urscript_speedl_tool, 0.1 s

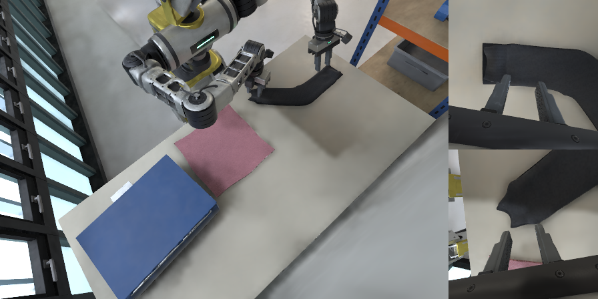R 31 821 632, 1 100 1, 86 -1 -50, 36. L 307 808 731, 14 97 -21, -84 0 -54, 38. Base. Camera 883, -10 90 42, 99 11 0

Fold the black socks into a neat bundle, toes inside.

speedl(in_tool([-0.111, 0.011, -0.030, -0.06, 0.00, 1.26]), a=5) # right
rq_move(171) # right
speedl(in_tool([-0.014, 0.252, -0.023, -0.06, -0.48, 0.74]), a=5) # left
rq_move(157) # left
set_base([0.000, 0.000, 0.00])
